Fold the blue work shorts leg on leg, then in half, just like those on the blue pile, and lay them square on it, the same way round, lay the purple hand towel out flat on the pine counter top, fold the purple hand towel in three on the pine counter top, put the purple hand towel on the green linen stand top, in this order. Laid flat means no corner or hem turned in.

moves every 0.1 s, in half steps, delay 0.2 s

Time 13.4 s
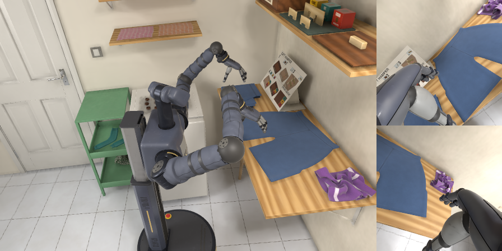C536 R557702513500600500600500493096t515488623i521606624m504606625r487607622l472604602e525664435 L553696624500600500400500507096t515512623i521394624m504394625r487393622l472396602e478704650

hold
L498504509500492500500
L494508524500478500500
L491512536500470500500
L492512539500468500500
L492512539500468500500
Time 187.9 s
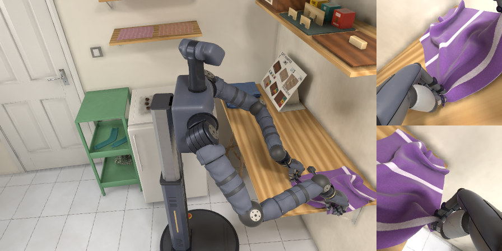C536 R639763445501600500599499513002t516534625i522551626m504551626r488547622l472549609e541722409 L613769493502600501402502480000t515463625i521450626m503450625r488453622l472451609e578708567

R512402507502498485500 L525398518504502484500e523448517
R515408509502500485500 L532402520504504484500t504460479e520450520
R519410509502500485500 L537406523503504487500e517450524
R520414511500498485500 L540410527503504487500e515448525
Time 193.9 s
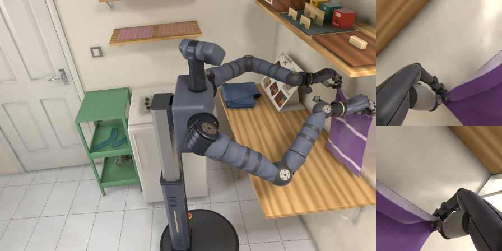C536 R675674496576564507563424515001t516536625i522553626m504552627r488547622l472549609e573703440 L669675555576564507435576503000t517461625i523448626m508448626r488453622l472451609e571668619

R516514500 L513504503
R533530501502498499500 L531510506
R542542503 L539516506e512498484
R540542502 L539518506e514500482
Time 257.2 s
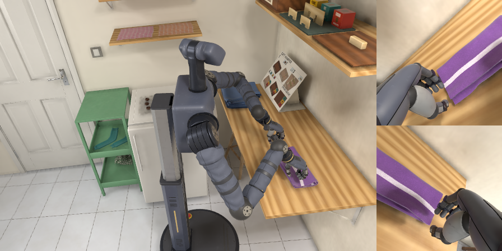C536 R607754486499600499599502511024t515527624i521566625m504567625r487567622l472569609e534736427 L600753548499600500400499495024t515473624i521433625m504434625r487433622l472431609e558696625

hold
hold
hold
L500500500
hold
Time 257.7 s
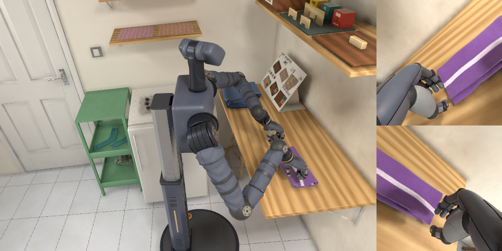C536 R607754486499600499599501511024t515527624i521566625m504567625r487567622l472569609e534736427 L600753547499600500400499495024t515473624i521433625m504434625r487433622l472431609e558696625

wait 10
R516500504500498500500t500491500i500509500m500509500r500509500l500509500 L515500496t500509500i500491500m500490500r500491500l500491500
R529502509t500483500i500518500m500516500r500518500l500517500 L531502492t500518500i500483500m500484500r500485500l500483500
R536504511502498499500t500479500i500521500m500517500r501517500l500520499 L535504493500498500500t500521500i500479500m500479500r500480500l500482500
R532506510502496499500m500514500r500513499 L532506496i500486500l501489500
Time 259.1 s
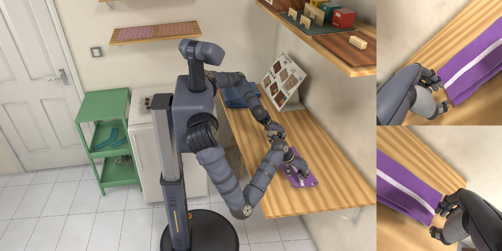C536 R609753486499600499599501512034t515522624i521571625m504572625r487572622l472575610e535736428 L602753547499600500400499495034t515478624i521428625m504428625r487428622l472425609e558696625

R527506509499496498500r500508499 L528508495
R523508508499496498500 L523510494l501498499
R519512507 L519512495499498498500r500499500e511500489
R518514506502496499500 L517514495
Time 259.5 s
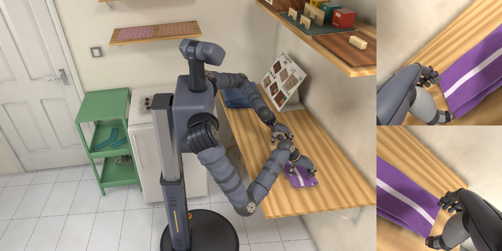C536 R616755488499600499599501515069t515505624i521589625m504589625r487589621l472592608e539735430 L608755546499600500400499494069t515495624i521411625m504411625r487411622l473411609e561696622

R516518504 L515516496
R513520503499498498500 L512520497
R509520504499496498500 L508522498
R507520502 L508522498500498500500
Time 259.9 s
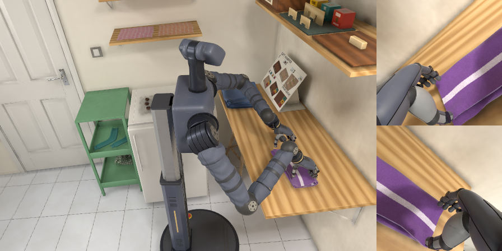C536 R620758490499600500599501517070t515504624i521589625m504589625r487590621l472591608e541734432 L612758545500600500400500493070t515496624i521411625m504411625r487410622l474412609e563697620

R507522502502496499500e498498494 L508522498
R504524501 L506522500
R504524499 L502524499
R501524502 L502524499
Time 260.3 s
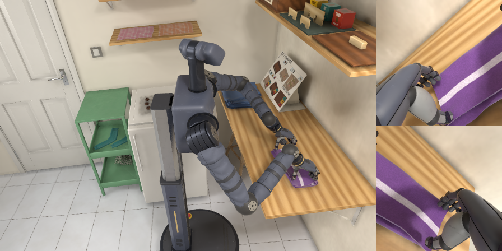C536 R621763490500600500598500520070t515504624i521589625m504589625r487590621l472591608e541735432 L614763544500600500400500492070t515496624i521411625m504411625r487410622l474412609e563699618

R501522502 L500522500
R500520500 L500520500
R500512500 L500514500
hold
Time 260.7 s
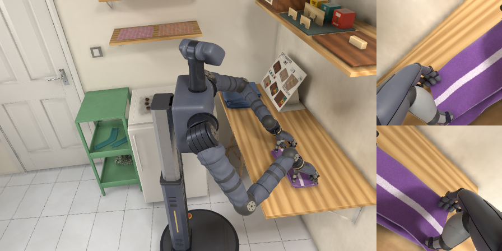C536 R622768490500600500598500520070t515504624i521589625m504589625r487590621l472591608e539735432 L614768544500600500400500492070t515496624i521411625m504411625r487410622l474412609e562702617

R500502500 L500500500
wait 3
R500504500i500501501 L500504500
R500508500 L500510500
R500510500m500501500 L500512500
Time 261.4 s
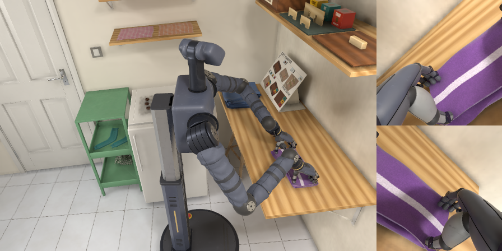C536 R622769490500600501598500520069t515505624i521589625m504589625r487590621l472591608e539735432 L614769544500600500400500492070t515496624i521411625m504410625r487410622l474412609e562702617

R500510500 L500512500m500500501
L500514500
Rt501499500i500501499
R502510499
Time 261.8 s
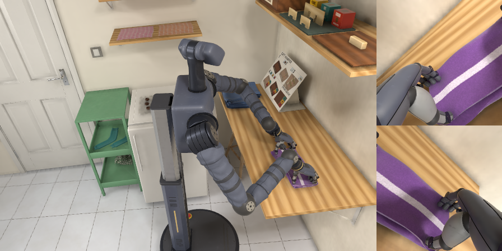C536 R622770491501600501598499520069t515505624i521589626m504589625r487590621l472591608e539736432 L614770544500600500400500492070t515496624i521411625m504411625r487410622l474412609e562703617

Rt501498500
Rm500501501r500499501
Lr500499499
Lt501499501
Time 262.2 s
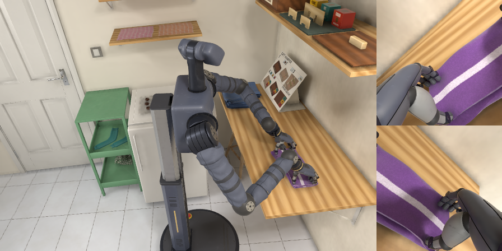C536 R622770491501600501598499520069t515505624i521589625m504589625r487590621l472591608e538736432 L614770544501600500400501492070t515496624i521411625m504411625r487410622l474412609e562703616

hold
Ri501501500
Rt500504500i500494500m500495500r500496500l500495501 Lt500496500i500506500m500505500r500506501l499502500
Rt500505500 Lt500497500l499502500
R500510500i500494500m500495500r500496500l500495500 Li500506500m500505500r500506500l499501499
Rt500505500i500494500m500495500r500496500l500496500 Lt501496500i500506500m500505500r500505500l499498499
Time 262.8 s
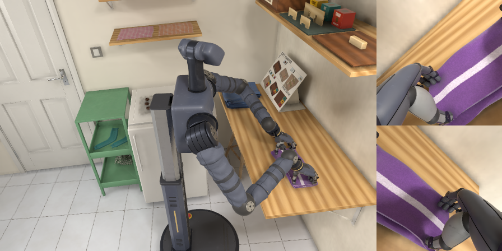C536 R622770491501600501598499520067t515506624i521587625m504587626r487588622l472588609e538736432 L614770544501600500400501492068t514496625i521413625m504412625r487413622l474415610e562703616

R499510498499500502500t500505500i500494500m500495500r500496500l500496500 Li500506500m500505500r500505500l499497498
Rt500505500i500494500m500495500r500495500l500495500 Lm500505500r500505500l499494498
Rt500505500i500495500m500495500r500495500l500496500 Lt501495500i500505500m500505500r500505500l499492498
Rt500505500i500495500m500495500r500495500l500496500 Li500505500r500505500
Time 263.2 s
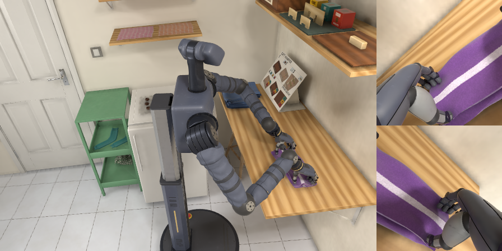C536 R622770491501600500598499520058t515510624i521582625m504583625r488584622l472582609e539736432 L614770544501600500400501493062t514495624i521418625m504418625r487419622l473418611e562703616

Rt500505500i500495500m500495500r500495500l500496500 Lt500495500i500505500m500504500r500505500
Rt500505500i500495500m500495500r500495500l500496500 Lt500494500i500505500m500504500r500505500
Rt500505500i500495500m500495500r500494500l500496500 Li500505500m500504501r500505500
Rt500505500i500495500m500495500r500494500l500495500 Lt501494500i500505500m500504501r500505500
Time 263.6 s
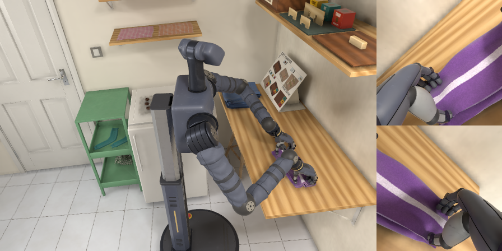C536 R622770491501600500598499520049t515513624i521578625m504578625r488578622l472577609e539736432 L615770544501600500400501493056t515493624i521421625m504422625r487424622l472410609e562703616

Rt500505500i500495500m500495500r500494499l500495500 Lt501494500i500505500m500504500r500505500
Rt500505500i500495500m500495500r500494499l500495500 Lt500494500i500505500m500505500r500506500
Rt500505500i500495500m500495500r500494500l500495500 Lt500494500i500505500m500505500r500506500
Rt500505500i500495500m500495500l500495500 Lt500494500i500505500r500506500
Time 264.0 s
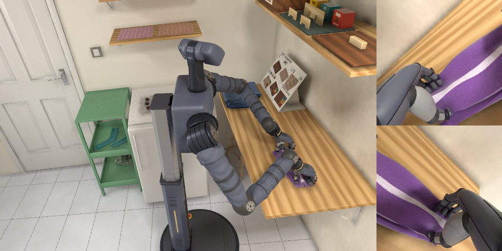C536 R622770491501600500598499520040t515517624i521573625m504573625r488571622l472571609e539736432 L615770544501600500400501493048t515489624i521425625m504426625r487430622l472410609e562703616

Rt500506500i500495500m500495500r500495500l500494500 Li500505500m500504500r500506500
Rt500506500i500494500m500495500r500495500l500494500 Lt500494500i500505500m500504500r500506499
Rt500507500i500494500m500495500r500495500l500494500 Li500506500m500504501r500507499
Rt500507500i500493500m500495500r500495500l501494500 Lt500494500i500506500m500504501r500506499
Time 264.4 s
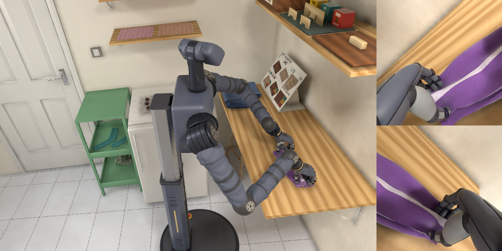C536 R622770491501600501598499520033t515521625i521569626m504569625r488565622l472564609e539736432 L615770544501600500400501493040t515486624i521430626m504432625r487436622l472410609e562703616

Rt500508500i500493500m500494500r500494500l501494500 Lt500494500i500506500m500504501r500506500
Rt500503499i500492499m500494499r500494500l500494500 Lt500494500i500507500m500505500r500505500
R499510498i500491499m500494499r500494500l500494500 Lt500493500i500507500m500505500r500506500
Ri499491499m500494499r500494500l500494500 Lt500493500i500508499m500505500r500506499
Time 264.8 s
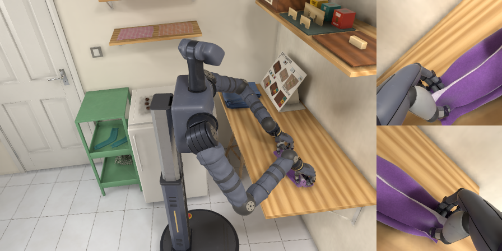C536 R622770491501600501598499520026t515524626i522564627m504565626r487558622l473556610e539736432 L615770544501600500400501493032t515483625i521435626m504436626r487442622l472410609e562703616

Ri499497499m500494500r500494499 Lt500493500i500508499m500505500r500506499
R497510497m500495500r500493499 Lt500497499i500508499m500505500r500506499
Rm500494500 Li500507499m500505500r500506500
Rm500493499 Li500508499m500505500
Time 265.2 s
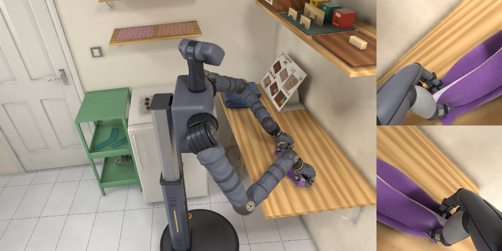C536 R622770491501600501598499520023t514522625i521560626m504560626r487552622l472549610e539736432 L615770544501600500400501493024t515481625i521442626m504442625r487448622l472410609e562703616

Rt500505500m500498499r501500500l500501500 L497512503i499507499m500506500
Rt502519496i500490497m500495497r500503500l500505500 Lt500496500i499507499m500506500
Rt503533490i499483494m500491496l500504500 Lt500490499i499506498m500502499
Rt505541483i499478491m500487494 Lt502474494i499513494m500506496
